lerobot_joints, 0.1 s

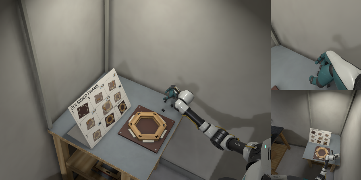R joints 36 33 73 0 -63 84, 623 -571 89, 62 6 -79, 18 -98 7, 28, tips 15 17 124, 15 77 125, 6 43 74, -10 41 66, -21 39 59. Torso joints 331. Base. Camera 318 718 1390, 27 -66 -70, -89 -44 7
{"j1.pos": 36.4, "j2.pos": 33.2, "j3.pos": 72.7, "j4.pos": -0.4, "j5.pos": -62.6, "j6.pos": 84.0, "grip.pos": 29, "thumb_x.pos": 14.9, "thumb_y.pos": 17.0, "thumb_z.pos": 124.0, "index_x.pos": 14.9, "index_y.pos": 76.6, "index_z.pos": 125.0, "middle_x.pos": 6.2, "middle_y.pos": 43.1, "middle_z.pos": 74.4, "ring_x.pos": -10.3, "ring_y.pos": 40.7, "ring_z.pos": 66.0, "little_x.pos": -21.1, "little_y.pos": 38.7, "little_z.pos": 59.3, "t1.pos": 331.3, "forward.pos": 0.0, "left.pos": 0.0, "turn_left.pos": 0.0}

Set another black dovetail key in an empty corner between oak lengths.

{"j1.pos": 35.8, "j2.pos": 34.6, "j3.pos": 66.4, "j4.pos": 2.6, "j5.pos": -58.2, "j6.pos": 85.7, "grip.pos": 29, "thumb_x.pos": 14.8, "thumb_y.pos": 17.1, "thumb_z.pos": 124.0, "index_x.pos": 14.8, "index_y.pos": 76.6, "index_z.pos": 124.8, "middle_x.pos": 6.2, "middle_y.pos": 43.2, "middle_z.pos": 74.1, "ring_x.pos": -10.3, "ring_y.pos": 40.9, "ring_z.pos": 65.9, "little_x.pos": -20.7, "little_y.pos": 38.8, "little_z.pos": 59.3, "t1.pos": 331.3, "forward.pos": -0.3, "left.pos": -0.2, "turn_left.pos": 0.0}
